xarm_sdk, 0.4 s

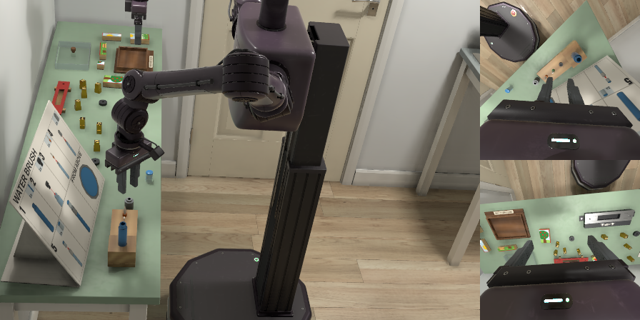R 405 -412 256, 0 0 -100, 0 100 0, 110. L 410 309 203, 0 0 -100, 71 70 0, 29. Base. Camera 385 1629 1298, -15 -79 -60, -99 9 12
right.set_servo_cartesian([405.4, -411.5, 255.8, 180.0, -0.1, -180.0])
right.set_gripper_position(850)
left.set_servo_cartesian([409.8, 308.9, 202.9, -179.9, -0.2, 134.5])
left.set_gripper_position(223)
base.move(0.0, 0.0, 0.0)

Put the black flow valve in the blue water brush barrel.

right.set_servo_cartesian([405.6, -412.4, 254.9, 180.0, -0.1, -180.0])
left.set_servo_cartesian([413.4, 308.5, 132.6, -180.0, 0.0, 107.5])
left.set_gripper_position(218)
